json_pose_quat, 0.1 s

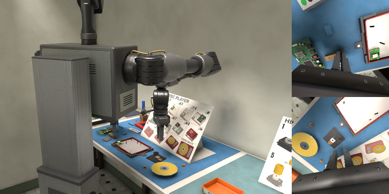R 320 -202 101, 0 0 -100, 76 65 0, 20. L 402 125 29, 0 0 -100, -83 -56 0, 4. Base. Camera -797 -669 622, 87 43 -25, 44 -90 1
{"right": {"position": [0.320, -0.202, 0.101], "rotation": [0.001, -0.420, -0.907, 0.002], "gripper": 0.020}, "left": {"position": [0.402, 0.125, 0.029], "rotation": [0.002, -0.884, 0.467, 0.002], "gripper": 0.004}, "base": [0.000, 0.000, 0.000]}

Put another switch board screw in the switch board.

{"left": {"position": [0.400, 0.121, 0.056], "rotation": [0.002, -0.882, 0.471, 0.002], "gripper": 0.000}}
